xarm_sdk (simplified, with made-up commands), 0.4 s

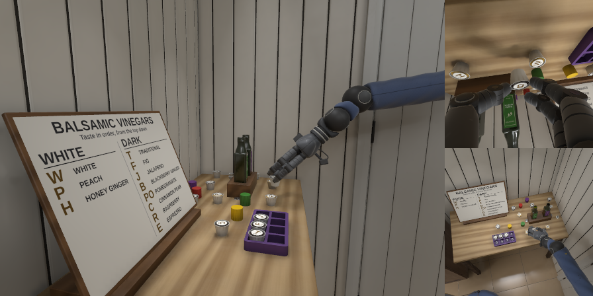R 805 -289 924, 56 44 -70, -44 88 19, 28, tips 0 -25 176, 15 28 178, -15 21 176. Base. Camera 336 425 1145, 71 -69 -15, -70 -72 0
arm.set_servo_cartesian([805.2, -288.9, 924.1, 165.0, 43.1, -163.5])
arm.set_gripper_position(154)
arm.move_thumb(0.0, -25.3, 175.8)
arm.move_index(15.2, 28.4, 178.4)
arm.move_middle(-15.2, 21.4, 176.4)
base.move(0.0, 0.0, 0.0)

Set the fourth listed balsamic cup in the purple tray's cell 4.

arm.set_servo_cartesian([779.4, -222.5, 928.1, 163.1, 43.3, -147.6])
arm.set_gripper_position(71)
arm.move_thumb(0.0, -19.6, 174.0)
arm.move_index(15.2, 19.7, 176.3)
arm.move_middle(-15.2, 21.0, 176.2)
